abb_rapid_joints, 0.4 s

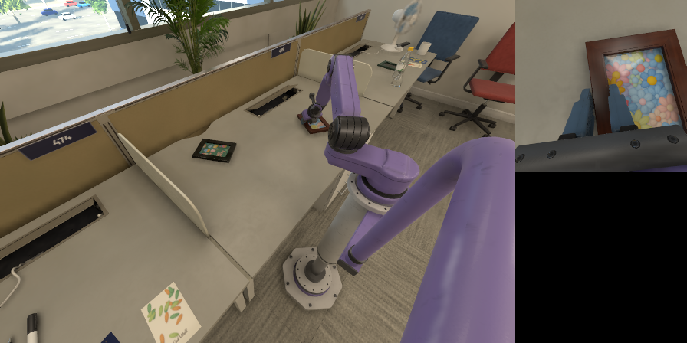R joints -12 69 74 77 120 12 37, 473 -422 28, 46 -38 -81, -54 -84 9, 24. Camera 32 481 674, 44 -50 -75, -74 -67 0
MoveAbsJ [-12.3,68.8,74.2,76.6,120.4,11.5,36.7], vmax, fine, tool0;
g_MoveTo 23.9;

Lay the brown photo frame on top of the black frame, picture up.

MoveAbsJ [-10.2,66.4,68.1,81.8,118.3,11.0,39.1], vmax, fine, tool0;
g_MoveTo 13.9;
